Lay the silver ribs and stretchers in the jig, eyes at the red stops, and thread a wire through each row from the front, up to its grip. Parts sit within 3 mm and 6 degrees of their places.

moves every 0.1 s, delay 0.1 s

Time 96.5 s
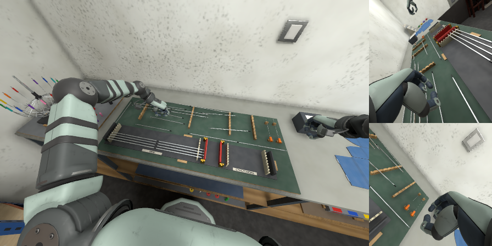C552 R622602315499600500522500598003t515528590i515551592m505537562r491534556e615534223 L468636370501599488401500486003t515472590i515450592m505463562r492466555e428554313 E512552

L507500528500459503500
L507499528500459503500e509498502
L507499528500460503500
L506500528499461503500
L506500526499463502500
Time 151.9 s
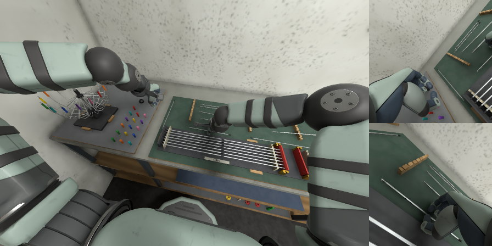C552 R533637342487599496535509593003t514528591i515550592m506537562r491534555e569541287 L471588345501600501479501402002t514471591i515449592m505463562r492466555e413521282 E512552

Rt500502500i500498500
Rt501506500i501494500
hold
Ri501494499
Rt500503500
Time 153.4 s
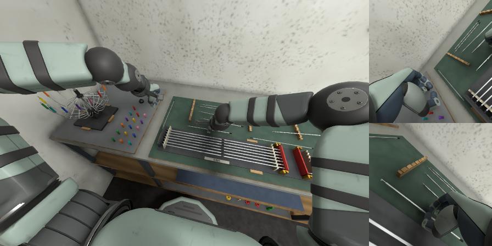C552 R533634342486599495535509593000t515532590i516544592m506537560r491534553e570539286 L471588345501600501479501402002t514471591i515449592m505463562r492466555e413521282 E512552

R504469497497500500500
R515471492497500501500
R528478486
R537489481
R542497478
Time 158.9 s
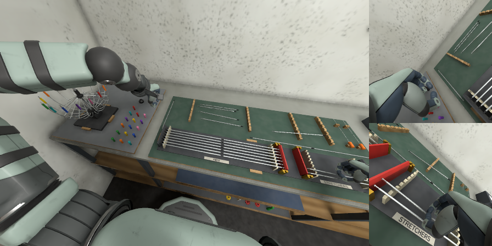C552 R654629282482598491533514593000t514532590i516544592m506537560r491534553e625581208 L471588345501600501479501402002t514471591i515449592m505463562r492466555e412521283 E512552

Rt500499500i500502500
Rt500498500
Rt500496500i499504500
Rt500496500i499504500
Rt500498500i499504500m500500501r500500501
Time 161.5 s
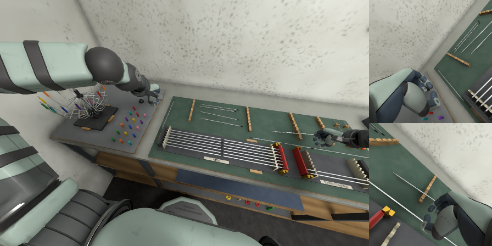C552 R649625316485599495534510594003t514528590i515550592m505536562r491534555e625562233 L471588345501600501479501402002t514471591i515449592m505463562r492466555e412521282 E512552

R499507499500500499500
R499514499
R499519500
R500519500501500499500
R500515500
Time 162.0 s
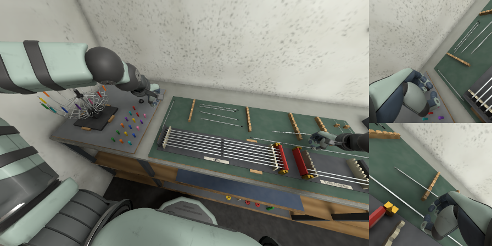C552 R649632317486599495534509594003t514528590i515550592m505536562r491534555e625564233 L471588345501600501479501402002t514471591i515449592m505463562r492466555e412521282 E512552

R499510499
R498506499
R498503499
hold
hold
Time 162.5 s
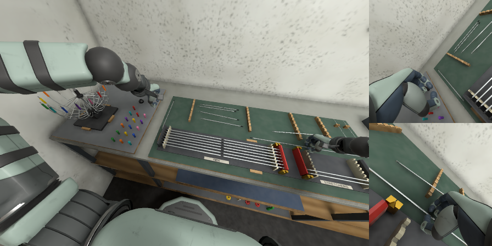C552 R649637317486599496534509594003t514528590i515550592m505536562r491534555e625565233 L471588345501600501479501402002t514471591i515449592m505463562r492466555e412521282 E512552

Rt500502500i500497499
Rt500505500i501494499
hold
Rt500504500i500495500
Rt500503500i500496500
Rt500503500
Rt500500499i500499499
Rt501501498i501498498m500500498r500500499
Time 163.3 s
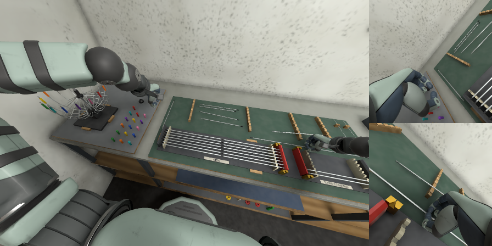C552 R649637317486599496534509594000t514533591i516544592m505536562r491534555e625565233 L471588345501600501479501402002t514471591i515449592m505463562r492466555e412521282 E512552

Rt501502498i501497498r500500498
Rm500500498
R499499499m500500498r500500498
R499498499
R499496499
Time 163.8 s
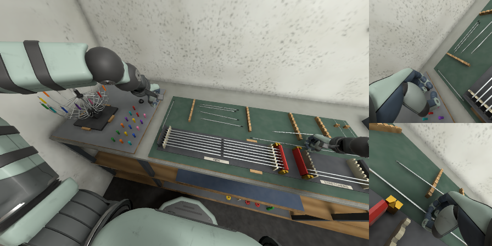C552 R649637317486599496534509594000t515533590i516544592m505536560r491534553e625565233 L471588345501600501479501402002t514471591i515449592m505463562r492466555e412521282 E512552

R499492499
R499486499499500500500
R499480500
R499473500498500500500e498492505
R500468499e498492506
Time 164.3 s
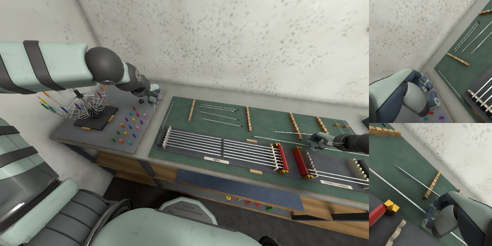C552 R649632317486599495534509594000t515533590i516544592m505536559r491534552e625564233 L471588345501600501479501402002t514471591i515449592m505463562r492466555e412521282 E512552

R500465500498500500500
R497466500497499500500
R487469500497499501500
R476474502498500501500
R464485503
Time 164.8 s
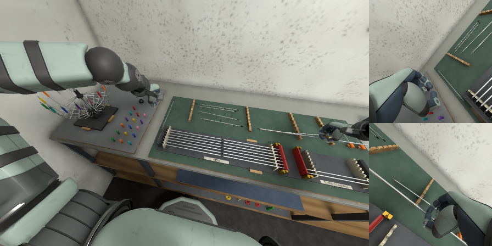C552 R648616317485599491533513593000t515533590i516544592m505536559r491534552e623557236 L471588345501600501479501402002t514471591i515449592m505463562r492466555e412521282 E512552

R456495504499500500500
R452500504
R451500504499500500500
R452500504499500501500
R452500504499500501500
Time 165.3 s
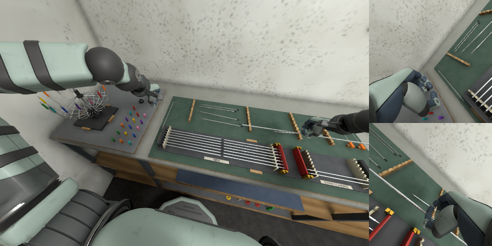C552 R624611320485598488533516593000t515533590i516544592m505536559r491534552e623554236 L471588345501600501479501402002t514471591i515449592m505463562r492466555e412521282 E512552

R452500503
R452500503499500501500
R452500504e491491521
R453500504499500501500e489491523
R453500504e486489525
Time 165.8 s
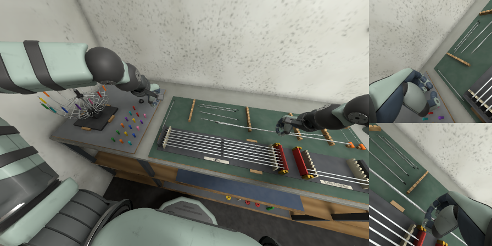C552 R598612322484598487533518593000t515533590i516544592m505536559r491534552e619549243 L471588345501600501479501402002t514471591i515449592m505463562r492466555e412521282 E512552

R453499504499500501500e483488527
R453500504
R453500504499500501500
R453500504499499501500
R453500504
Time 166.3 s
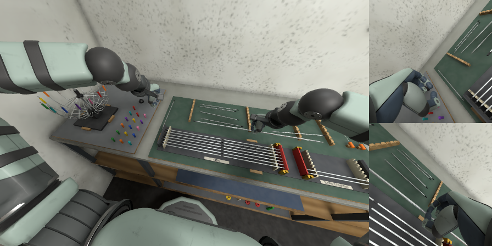C552 R575612325483597485533520592000t515533590i516544592m505536559r491534552e610542258 L471588345501600501479501402002t514471591i515449592m505463562r492466555e412521282 E512552

R455500504499500500500
R457500503e471495527
R463500502499500501500
R471500502
R481499502
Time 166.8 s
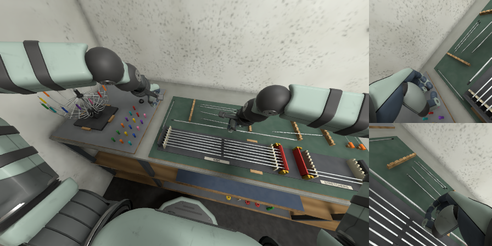C552 R550612327483597483532522592000t515533590i516544592m505536559r491534552e595538272 L471588345501600501479501402002t514471591i515449592m505463562r492466555e413521282 E512552

R489500500
hold
R499499499
hold
hold
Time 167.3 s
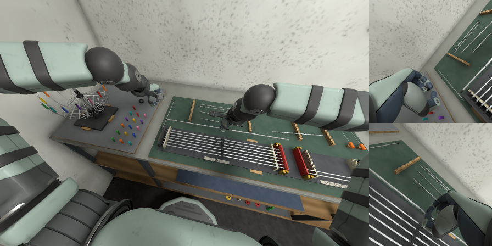C552 R542612328482597482532523592000t515533590i516544592m505536559r491534552e590537275 L471588345501600501479501402002t514471591i515449592m505463562r492466555e413521282 E512552

hold
hold
R502500499
hold
R502500499
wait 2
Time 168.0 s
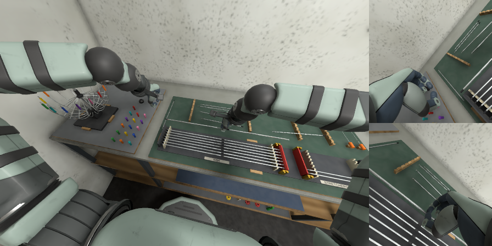C552 R542613328482597482532523592000t515533590i516544592m505536559r491534552e591537274 L471588345501600501479501402002t514471591i515449592m505463562r492466555e413521282 E512552

hold
R500501499t500502500
R500505499
R499510499502501499500
R499514499503501498500
R498518499504501498500
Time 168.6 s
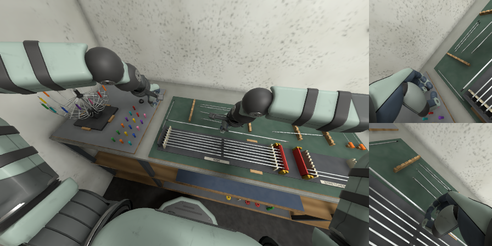C552 R542616328483597484533521592000t515532591i516544592m505536559r491534552e591538275 L471588345501600501479501402002t514471591i515449592m505463562r492466555e413521282 E512552

R498520500504501499500
R499519500503500499500
R499515500503500499500
R500512499
R500509499
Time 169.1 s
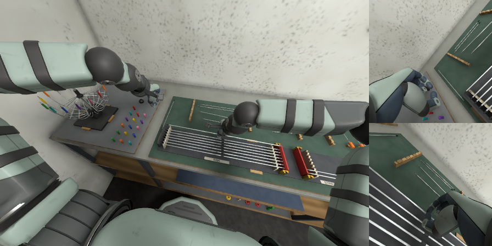C552 R541626329485598490534515593000t515532591i516544592m505536559r491534552e589542279 L471588345501600501479501402002t514471591i515449592m505463562r492466555e413521282 E512552

R500507499
R500506499
hold
Rt501502500i500498499
Rt500501500i500499500
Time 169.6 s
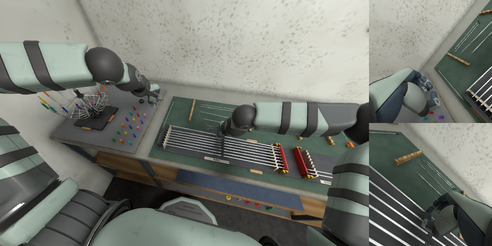C552 R541628330485598491534514593000t514532590i516544592m505536559r491534552e588544281 L471588345501600501479501402002t514471591i515449592m505463562r492466555e413521282 E512552

Rt500500501i500501500
Rt500499500
Rt500498501i500501500
R501502499i500502500
Rt500496500i500504500
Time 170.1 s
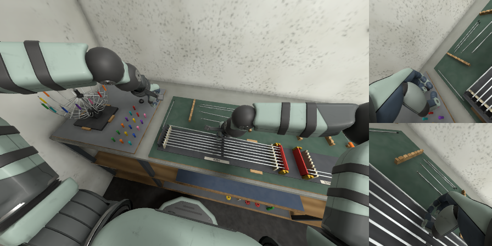C552 R541629329486598490534514593000t514531590i516545592m505536559r491534552e588544281 L471588345501600501479501402002t514471591i515449592m505463562r492466555e413521282 E512552

hold
Ri499504500m500500501r500500501
Rt501500500m500500502r500500502
Rt500501500m500500503
Rr500500502
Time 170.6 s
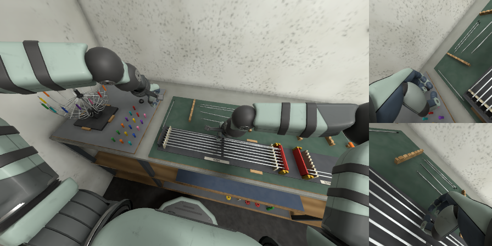C552 R541629329486598490534514593003t514528590i516550592m505536560r491534553e588544281 L471588345501600501479501402002t514471591i515449592m505463562r492466555e413521282 E512552

hold
hold
hold
hold
hold
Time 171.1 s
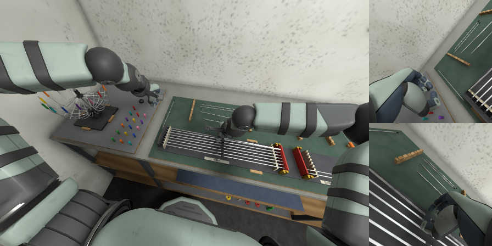C552 R541629329486598490534514593003t514529590i515551592m505536562r491534555e588544281 L471588345501600501479501402002t514471591i515449592m505463562r492466555e413521282 E512552

hold
hold
hold
R500499499
R500495499
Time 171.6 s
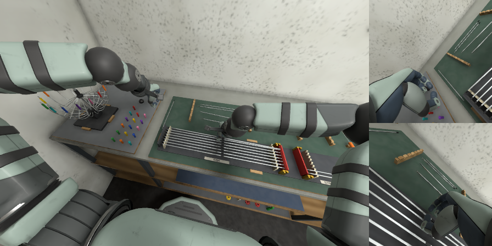C552 R541629329486598490534514593003t514529590i515551592m505536562r491534555e588544281 L471588345501600501479501402002t514471591i515449592m505463562r492466555e413521282 E512552

R500490499e503499498
R501483499
R501479499
R500481499
R500487499
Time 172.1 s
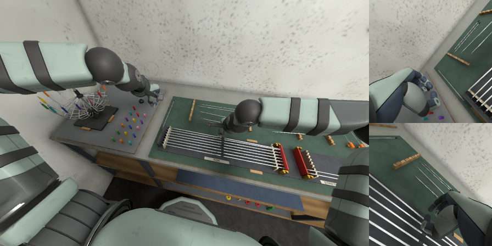C552 R542622329485598490534514593002t514529590i515551592m505536562r491534555e589541278 L471588345501600501479501402002t514471591i515449592m505463562r492466555e413521282 E512552

R500494499
hold
hold
R500502499499501500500
R500506499497501500500
R500513499495502499500
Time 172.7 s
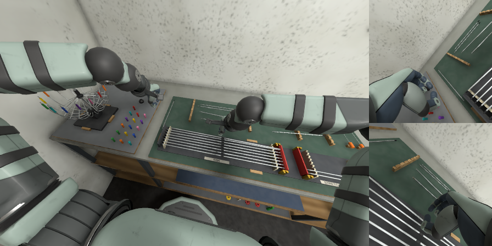C552 R541620329485598490535515592002t514529590i515551592m505536562r491534555e589540278 L471588345501600501479501402002t514471591i515449592m505463562r492466555e413521282 E512552

R500518499494503499500
R500517499496502500500
R500515499498501500500
R501512499
R500508499
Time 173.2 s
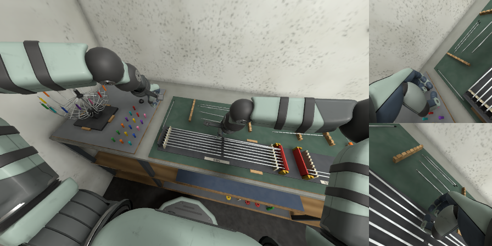C552 R541627329486597482538522590002t514529590i515551592m505536562r491534555e586544281 L471588345501600501479501402002t514471591i515449592m505463562r492466555e413521282 E512552

R500504499500500500500
hold
hold
Rt500501500i500498500
Rt500504500i500495500
hold
